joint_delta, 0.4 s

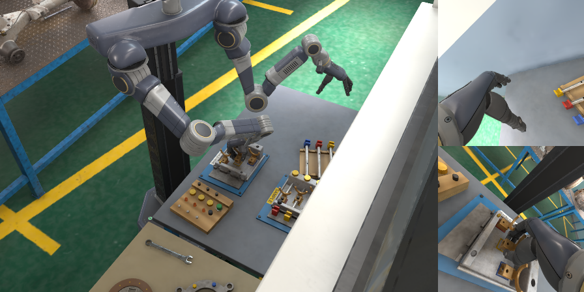R joints -17 65 -102 61 104 -82 -126, 267 101 43, 5 9 -99, -94 -34 -8, 17, tips 15 29 124, 23 61 125, 6 61 125, -10 43 56, -22 42 51. L joints 34 25 21 110 -4 -97 -10, 361 521 222, 0 0 -100, -67 -74 0, 96, tips 15 12 123, 21 -106 124, 4 -106 125, -13 -107 122, -28 -104 102. Torso joints 619. Base. Camera 1199 -712 1358, -56 43 -71, 62 78 -2

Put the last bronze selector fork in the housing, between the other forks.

R502493499496496503489486t502521493i498489496m499489495r500500500l500500500 B500500500
